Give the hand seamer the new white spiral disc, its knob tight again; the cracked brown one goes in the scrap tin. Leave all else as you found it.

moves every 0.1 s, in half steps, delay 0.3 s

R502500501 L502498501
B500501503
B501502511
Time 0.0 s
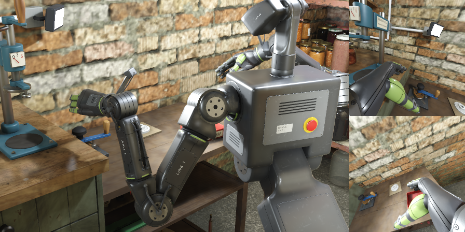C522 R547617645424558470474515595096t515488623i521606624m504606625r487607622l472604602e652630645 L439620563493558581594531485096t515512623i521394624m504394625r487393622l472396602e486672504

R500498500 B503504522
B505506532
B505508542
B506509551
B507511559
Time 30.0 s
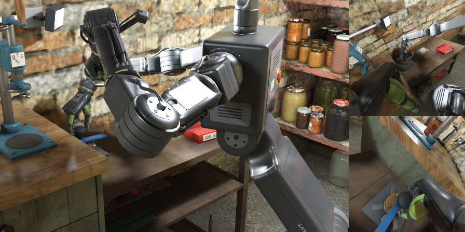C522 R413664616500600500440500420030t517516625i516578626m506545563r490542556l478542551e499604635 L463589513529594518552500415072t515512623i515394624m506456574r490460566l479461560e489576422

R501498501500530500500t500496500i500504500
R504498501500556500500
R506498500500568500500t499497500i500501500m500499504r500499502l500499501e538498550
R503496497497572500500t498499500m500498507r500498506l501498505e529502533
R501496496497572500500i499500500m500499509r500499506l500499504e520516514
R503500497499572501500
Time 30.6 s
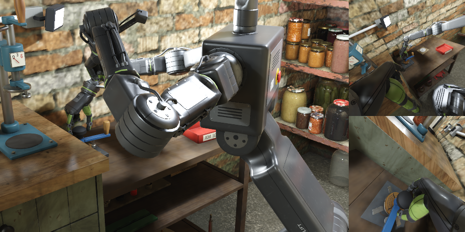C522 R413664617500600501420501440037t517512625i516583626m506545563r490542556l478542552e504606641 L463589514529594518552500415072t515512623i515394624m506456574r490460566l479461560e489576422

R501498499500576500500m500501504r500500502l500500502
R501498501500582500500r500500502
R501496501500588500500m500500502r500500502
R501498501500600500500r500500502l500500502
R499498501500608500500r500500502e452506426
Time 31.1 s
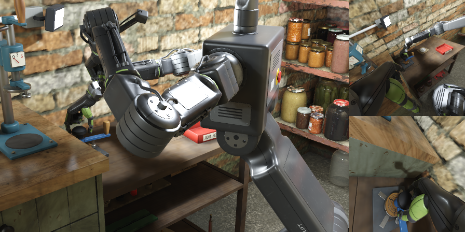C522 R413664616501600500400501505038t516511625i515583626m506544573r490540563l478540557e509608645 L463589513529594518553500415072t515512623i515394624m506456574r490460566l479461560e489576422

R499498501500612500500
R501496501503600500500t499508500i500492500l501499501
R506498500501558499500t499511500i500488500
R504498501501506499500t500511500i500488500
R504498504500448500500t501502499i501495499
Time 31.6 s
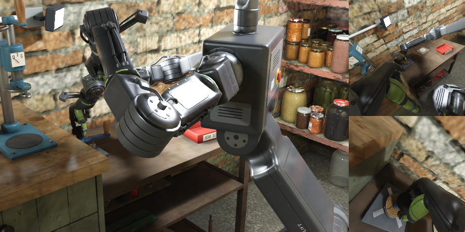C522 R413664616499600499446500584037t515511625i515583626m506543574r490540566l478540559e499611630 L463589513529594518553500415072t515512623i515394624m506456574r490460566l479461560e489576422

R506498503500406500500t501510498i502488498m500500497r500500498l500501498e546502588
R506500503500390500500t501518496i503482496r500500497l501500497
R504498501500392500500t499520496i502481496m500500497l501500497
R503498500500400500500t499521496i502479495m500500497r500500497l501500498e534484554
R503498500499408499500i502478495m500500497r500500497l500500498
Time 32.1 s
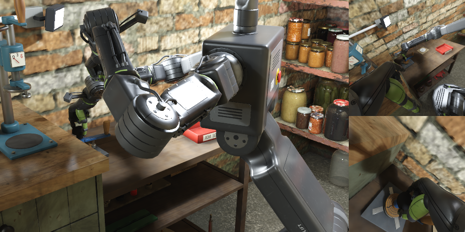C522 R413664616500600500423500563030t517516624i515577626m506543573r490540565l479539558e501611633 L463589514529594518553500415072t515512623i515394624m506456574r490460566l479461560e488576422

R503498503499416499500m500500497l500500498e509476522
R503498503499424501500m500500497r500500497l500500498
R501498504499428501500
R501498504500428500500m500500497r500501497l500501498
R501498504500426500500
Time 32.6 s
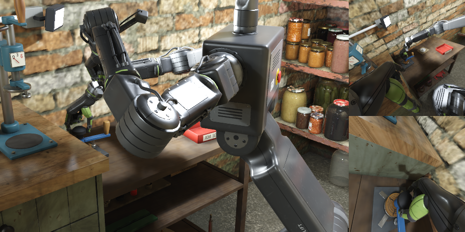C522 R413664616501600500402501482029t516517624i515577625m506544568r490540561l479539555e508607646 L463589513529594518553500415072t515512623i515394624m506456574r490460566l479461560e489576422

R500498506500424500500m500500497l500501498
R501498504499440501500t500510499i501489499m500500499l501500500
R503496503499472501500t499500500i499500500m500500502r500499501l500499501
R503498503500510500500t499498500i500502500m500500502
R501498504500546500500t499496500i500504500
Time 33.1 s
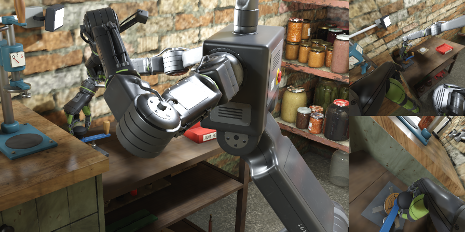C522 R413664616500600500434501424029t517517624i516577625m506544564r491541557l479541552e502605638 L463589513529594518553500415072t515512623i515394624m506456574r490460566l479461560e489576422

R503498503500566500500t499496500i500504500
R504498498499572501500
R504496496499572501500t500498500i500501500m500500501
R503496497497572500500m500500504r500500503l500500502
R501498499497574500500t500499500m500500506l501499503
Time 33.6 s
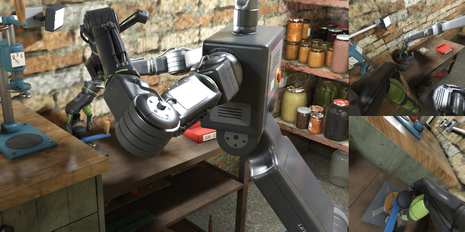C522 R413664617500600501415501447036t516512624i515582625m506544566r491540559l478539553e505606642 L463589514529594518552500415072t515512623i515394624m506456574r490460566l479461560e489576422

R501498499500580500500m500500506r500499503l501500505
R500498500500586500500m500500504r500500502
R500496500500596500500t499500500r500500502l500500503
R501498501500606500500m500500501r499500502e456508436
R500498503500612500500m500500501
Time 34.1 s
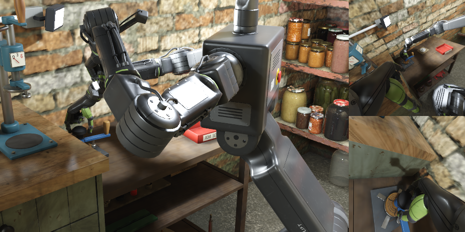C522 R413664616500600500401500514037t516511624i515583625m506543572r491539562l479539557e508607645 L463589513529594518553500415072t515512623i515394624m506456574r490460566l479461560e489576422

R500496503500610500500t500503500i500497500r499501502l500500501
R503496500501576499500t500512500i500488500r500501502
hold
R504498504500470500500t500506500i500496500
R504500504500418500500t501505499i501493499m500500499l500500499e540502580
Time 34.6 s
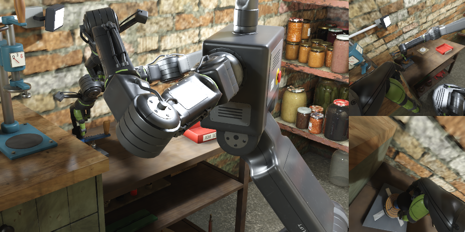C522 R413663616499600499454500589035t515512624i515581626m506543574r490540565l479539560e497609627 L463589513529594518553500415072t515512623i515394624m506456574r490460566l479461560e489576422

R506500503500394500500t501513498i502486498m500500497r500500497l501500497
R506498503500390500500t500520496i502480496
R504498501500398500500m500500497r500500497l501501497
R504498501500408500500t499521496i502478495m500500497r500500497l501500497e525478543
R504498501500414500500m500500497l501500498
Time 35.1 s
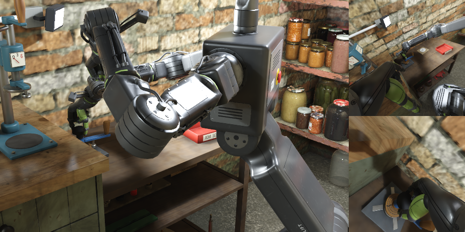C522 R413663616500600500416500554030t517516625i515577626m506543572r490540564l479539558e502609636 L463589514529594518552500415072t515512623i515394624m506456574r490460566l479461560e488577422

R503498503500422500500t499520496m500500497r500500497l500500498
R501498504497428500500m500500497r500500497l500500498
R501498504497430500500
R501498504500430500500t499520496m500500497r500501498l500501498
R501498504500428500500
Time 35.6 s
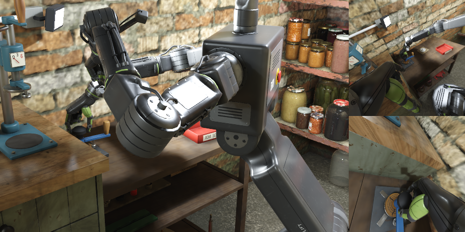C522 R413663616501600501403501476029t516517624i515577626m506543568r490540560l479539554e508605646 L463589513529594518553500415072t515512623i515394624m506456574r490460566l479461560e489576422

R501498504500428500500
R501498504499450501500t498520496m500501498r499501499l500501499
hold
hold
Rm500501500r500501499l500501499
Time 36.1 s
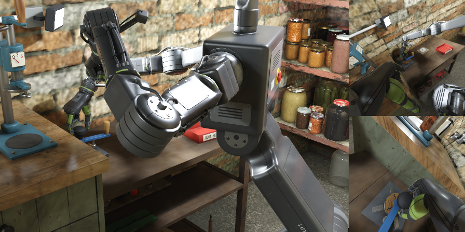C522 R413663616501600500437501423029t516516624i515577625m506543564r490541558l479540552e501605637 L463589513529594518553500415072t515512623i515394624m506456574r490460566l479461560e489576422

Rt498517497i502481497
Rt499507499i501492499
Rt500499500i500501500m500499500r500499501l500499501
Rt500497500i500503500
R501498501500502500500t500495500i500504500
R501498501500524500500t499495500i499504500m500499504r500500503l501499502
R503498500500552500500m500499507r500500504l501499504e538504553
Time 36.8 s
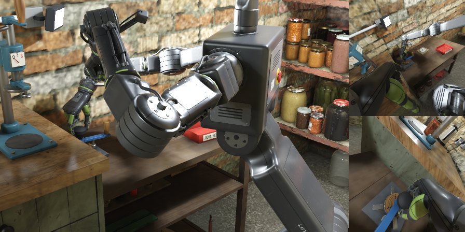C522 R413663616500600500440500420031t516516624i515579626m506545563r490542556l478542551e499604635 L463589513529594518552500415072t515512623i515394624m506456574r490460566l479461560e489576422

R506498500500568500500t499499500i500501500m500500508l501499503
R504498498499570501500i500499500m500500506r500501504l501498503
R503496497499570501500m500500504r500501503l501498503e523510519
R503496497499570501500m500500503r500500503
R501498499499574501500e504518496
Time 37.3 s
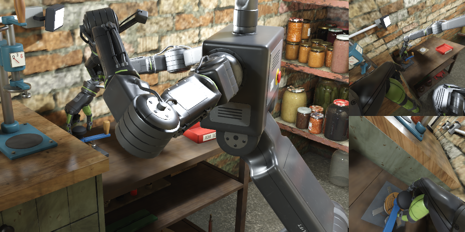C522 R413664616501600501418501443038t516511624i515584626m506543569r490541561l478540555e505604643 L463589514529594518552500415072t515512623i515394624m506456574r490460566l479461560e489577422

R501498501500580500500r500500502l500501501
R501498501500586500500r500499501
R500496500500596500500r500499501l500501501
R500498500500606500500r500499501
R501498501500612500500l500500501e446502415
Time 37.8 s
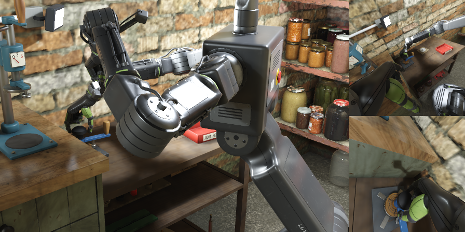C522 R413664616500600500400500508037t515511624i515583626m506543574r490541565l479538558e508608645 L463589513529594518553500415072t515512623i515394624m506456574r490460566l479461560e489576422

R503498503500608500500t500504500i500496500
R503496503501572499500t500512500i500489500
R504498501501524499500i500488500
R504498501500464500500t500502500i501499500
R506500503500416500500t501506499i501493499m500500499r500500499l500500499e541504578
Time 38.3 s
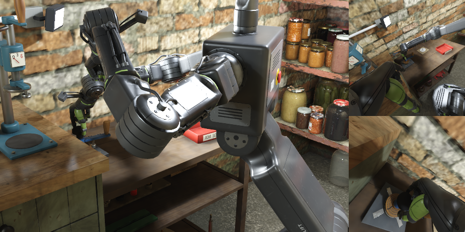C522 R413663616499600499449500586036t515511624i515582626m506543574r490540566l479539559e497610627 L463589513529594518553500415072t515512623i515394624m506456574r490460566l479461560e489577422

R506500503500394500500t501514498i502485497m500500497r500500497l501500497
R504498501500390500500t500520496i502479495
R503498500500396500500i502480496m500500497r500500497l501501497
R503498500500406500500t499521496i503478496m500500497r500500497l501501497e522474543
R504498501500414500500i503478495m500500497r500500497
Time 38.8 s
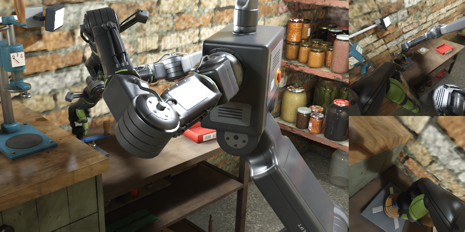C522 R413663616500600500420500560030t517516625i515577626m506543573r490540565l479539558e503610636 L463589514529594518552500415072t515512623i515394624m506456574r490460566l479461560e488576422

R503498503500422500500m500500497r500500497l500500498
R503498503499428499500
R501498504499430499500t500520496m500500497r500501497l500500498
R501498504499430501500
R501498504499428501500m500500497l500501498
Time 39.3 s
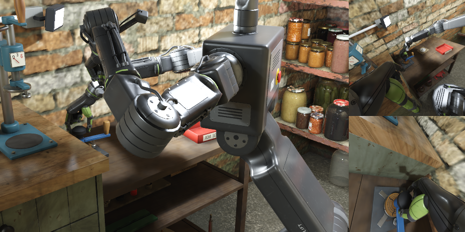C522 R413663616500600501402500480029t516517624i515577625m506543568r490540560l479540554e508605646 L463589513529594518553500415072t515512623i515394624m506456574r490460566l479461560e489576422

R501498504500432500500t500515497i502483497l500501499
R503498503499458501500t500505499i501494499m500500501l500500501
R503498503499490501500t500499500i500501500r500500501
R503498503500526500500t500497500i500503500
R503498503500556500500t499495500i499504500
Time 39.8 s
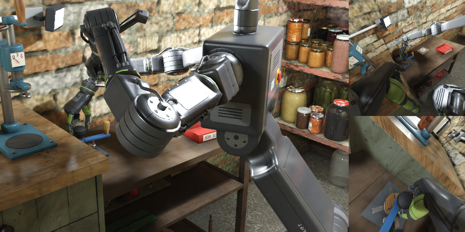C522 R413663616500600500434501425029t516517624i516578625m506544564r491541557l479540552e501605637 L463589513529594518553500415072t515512623i515394624m506456574r490460566l479461560e489576422

R504498501500570500500i500503500e536498549
R503498497499572499500i500502500e529502531
R503496494497572500500t500499500e522514515
R503498497499574501500t500499500i500499500m500500503r500500502l500500502
R501498501500580500500i500499500m500500505
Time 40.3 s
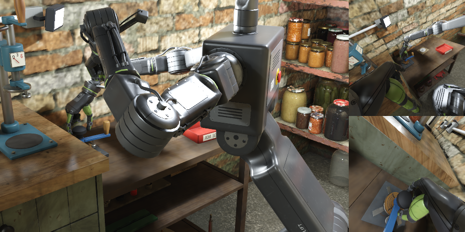C522 R413664617500600501416501446036t516512624i515583625m506544566r491541558l479540553e506605644 L463589514529594518552500415072t515512623i515394624m506456574r490460566l479461560e489576422

R500498500500584500500t499500500m500500506
R500498500500590500500m500500505r500500502l500500502
R501498501500600500500
R501498501500610500500m500500502r500500502
R501498501500612500500r499500502l500500502e442498408
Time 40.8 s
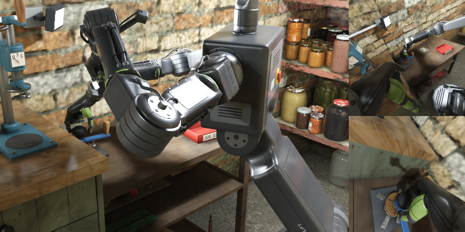C522 R413663616501600500401501515037t516511624i516582625m506543571r491541560l478540555e508609644 L463589513529594518553500415072t515512623i515394624m506456574r490460566l479461560e489576422

R501498501501596499500t500509500i500490500r499500504l501499503
R501496501503554500500t500512500i499488500
R504498501501500499500t500511500i500489500r500500502
R506498503500442500500t501503499i500495499
R506498503500404500500t501511498i502487497m500500497r500500497l500501498e548504588
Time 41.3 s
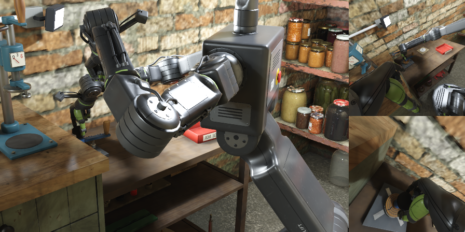C522 R413663616500600499454500589034t515512624i515580625m506543574r490540564l478540558e496610625 L463589513529594518553500415072t515512623i515394624m506456574r490460566l479461560e489576422

R506498503500390500500t501519496i503480495l501500497
R504498501500390500500t499519497m500500497r500500497l501500497
R503498500500400500500t498521496i502479496m500500497r500500497l501500498e532482553
R504498501500408500500m500500497l500500498
R504498501500418500500m500500497r500500497l500500498
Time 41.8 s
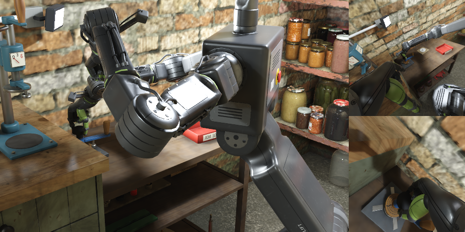C522 R413663616500600500416500554029t517516624i515577625m506543572r490540564l479539557e504610638 L463589514529594518552500415072t515512623i515394624m506456574r490460566l479461560e489576422

R503498503499424501500
R501498504497428500500t500519497m500500497r500501497l500501498
R501498504500426500500
R501498504500426500500
R500498506500426500500t499519496m500501497r500501498l500501498
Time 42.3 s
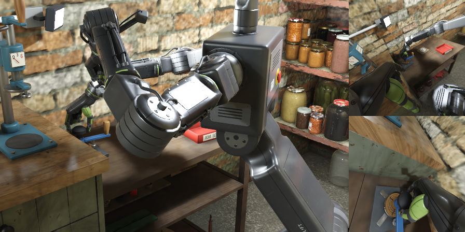C522 R413663616500600501403500474029t515517624i515577625m506543568r490540560l479539554e508607646 L463589513529594518553500415072t515512623i515394624m506456574r490460566l479461560e489576422

R501498504499444501500
R503498503499474501500
Rt498519496m500501499r500501499l500501499
R501498504500498500500
hold
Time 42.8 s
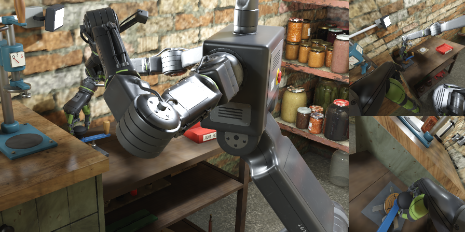C522 R413663616500600500437500422029t516517624i515577625m506544563r490542557l478541551e500605636 L463589513529594518553500415072t515512623i515394624m506456574r490460566l479461560e489576422

hold
R501498501
hold
hold
hold
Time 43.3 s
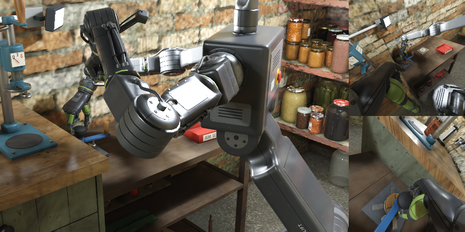C522 R413663616500600500440500420030t516517624i515577625m506545562r490543556l478542550e499605634 L463589513529594518552500415072t515512623i515394624m506456574r490460566l479461560e489576422

Rt497519496i503478495
Rt498511498i501487498
Rt500501500i500499500
R501498504t501498500i499502500
Rt501496500i500504500
R503498503500516500500t500495500i500504500m500499502r500499502l500499501
R501498501500544500500i500504500m500499506r500499504l500499503
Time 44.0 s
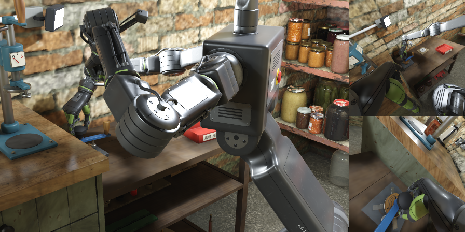C522 R413663616500600500440500420031t515516624i515578625m506545562r490543556l478542550e499605634 L463589513529594518553500415072t515512623i515394624m506456574r490460566l479461560e489576422

R504498501500566500500t499498500i500502500m500498507l501498506
R504496498499572501500m500499507r500499506l501499504
R506496497499572501500i500499500m500500506
R503498497499572501500r500499505l500500502
R501498499497574500500r500500502
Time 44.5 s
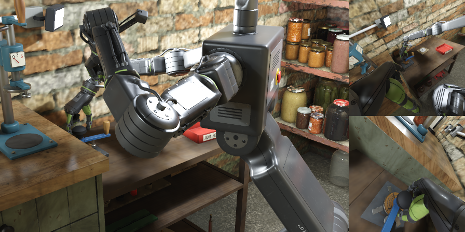C522 R413663617501600501420501440038t516511624i515584625m506544568r490541559l478540554e505607642 L463589514529594518552500415072t515512623i515394624m506456574r490460566l479461560e489576422

R501498499497580500500r500500502
R500498500500584500500m500500501l500500502
R500496500500594500500
R500496503500606500500
R500498503500612500500l501499501
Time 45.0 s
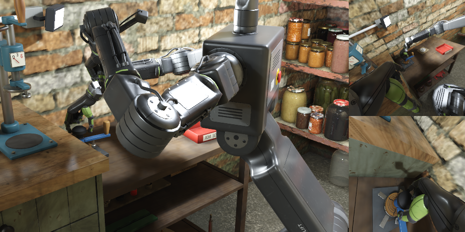C522 R413663616500600500400501505038t515510624i515583625m506544574r490540565l478540557e508608645 L463589513529594518553500415072t515512623i515394624m506456574r490460566l479461560e489576422

R501498501501610499500t500502500i500498500
R504498501501580499500t500512500i500488500
Ri500488500
R504498501501476499500t500511500i500493500e510498524
R504498501500424500500t501504499i501494499m500500499
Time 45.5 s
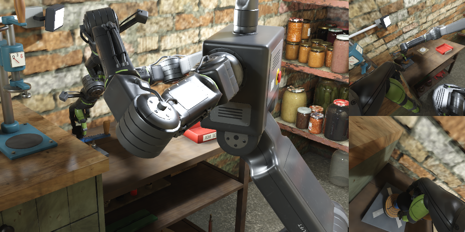C522 R413663616500600499447500585037t515511624i515582625m506544574r490540566l479539560e498611627 L463589513529594518553500415072t515512623i515394624m506456574r490460566l479461560e489576422

R506500503500396500500t501511498i502486497m500500497r500500497l500500498
R506500503500388500500t501519496i503479495e550494581
R504498501500394500500t499519497m500500497l501500497
R503498500500404500500t499520496i502478495m500500497r500500497e525476546
R503498500499414499500m500500497l501501497
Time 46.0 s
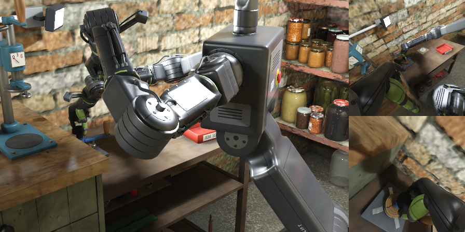C522 R413663616500600500423500564030t517515624i515577625m506544573r491540565l479539559e502611635 L463589514529594518552500415072t515512623i515394624m506456574r490460566l479461560e488577422

R504498501499420499500i502478496m500500497r499500497
R503498503499426501500
R503498506499428501500m500500497r500500497l500500498
R501498504500426500500
R501498504500424500500t499519496m500500497l500500498
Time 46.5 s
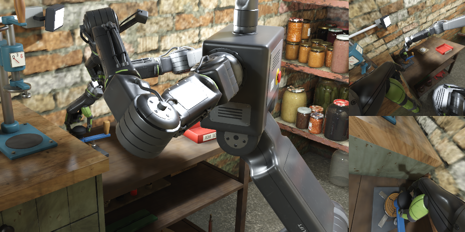C522 R413663616501600500402501482029t516517624i515577625m506544568r490540561l480540555e508606646 L463589513529594518553500415072t515512623i515394624m506456574r490460566l479461560e489576422

R501498504499430501500t499514498i502483497r500501499
R503498503499456501500t500505500i501494500m500500501r499500500l500500501
R503498503500490500500t500499500i500501500r500500501
R501498504500528500500t500497500i500503500
R503500503500558500500t500496500i500505500e538506550
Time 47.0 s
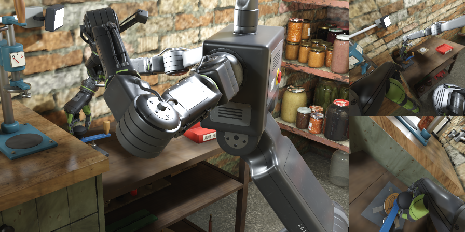C522 R413663616500600500434500425029t516517624i515578625m506544564r491540558l479540552e501605637 L463589513529594518553500415072t515512623i515394624m506456574r490460566l479461560e489576422

R506498500500570500500t500496500
R504496498499572501500e530500535
R501496496497572500500m500500501r500500501l500500501
R501498496497574500500t499499500i499500500m500500504r500500503l500499503
R501498499500578500500i500499500m500500506r500500504l500499504
